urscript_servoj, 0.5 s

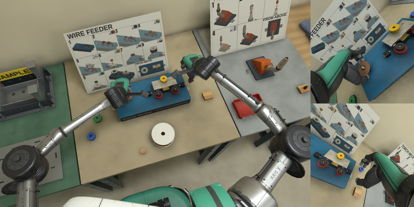R joints 78 70 -74 99 63 -60 36, 564 -342 172, 0 -1 -100, 100 -3 0, 44, tips 15 17 124, 24 76 125, 6 76 126, -10 41 66, -22 39 59. L joints 83 11 -92 75 -133 62 -117, 584 -76 100, 2 -1 -100, -98 22 -2, 47, tips 15 -16 124, 24 -78 125, 7 -78 126, -10 -41 62, -22 -39 56. Torso joints 291. Camera 111 -97 986, 41 -9 -91, -28 -96 -3
servoj([1.3587, 1.2145, -1.2914, 1.7333, 1.1070, -1.0544, 0.6304]) # right
rq_move(139) # right
set_thumb([0.015, 0.017, 0.124]) # right
set_index([0.024, 0.076, 0.125]) # right
set_middle([0.006, 0.076, 0.126]) # right
set_ring([-0.010, 0.041, 0.066]) # right
set_little([-0.022, 0.039, 0.059]) # right
servoj([1.4568, 0.1839, -1.6068, 1.3111, -2.3231, 1.0907, -2.0379]) # left
rq_move(130) # left
set_thumb([0.015, -0.016, 0.124]) # left
set_index([0.024, -0.078, 0.125]) # left
set_middle([0.007, -0.078, 0.126]) # left
set_ring([-0.010, -0.041, 0.062]) # left
set_little([-0.022, -0.039, 0.056]) # left
set_torso([0.291])

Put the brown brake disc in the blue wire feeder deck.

rq_move(138) # right
set_middle([0.005, 0.077, 0.125]) # right
set_ring([-0.010, 0.040, 0.065]) # right
set_little([-0.022, 0.039, 0.060]) # right
servoj([1.4549, 0.1764, -1.6080, 1.3004, -2.3226, 1.0877, -2.0402]) # left
rq_move(170) # left
set_thumb([0.015, -0.019, 0.124]) # left
set_index([0.024, -0.077, 0.125]) # left
set_middle([0.007, -0.076, 0.125]) # left
set_ring([-0.010, -0.041, 0.063]) # left
set_little([-0.021, -0.039, 0.056]) # left
